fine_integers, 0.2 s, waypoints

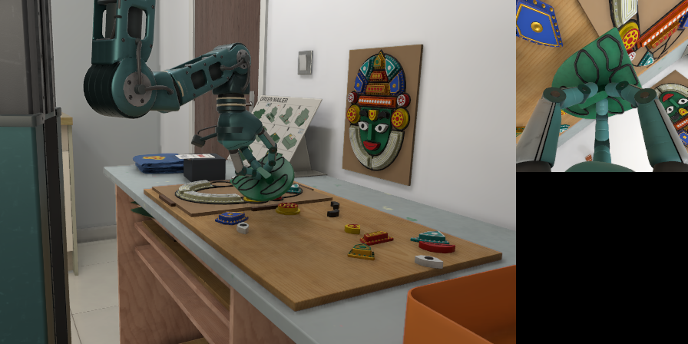R 329 163 123, 51 32 -80, 60 53 60, 13, tips 0 -16 152, 12 7 152, -13 7 152. Base. Camera 67 -801 302, 25 95 -18, 97 -25 3
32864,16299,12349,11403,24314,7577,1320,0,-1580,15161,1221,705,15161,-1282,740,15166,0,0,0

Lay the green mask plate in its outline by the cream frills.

30865,29000,12096,23857,20423,7174,64,0,-702,14761,46,19,14483,-113,58,14554,-13,0,4
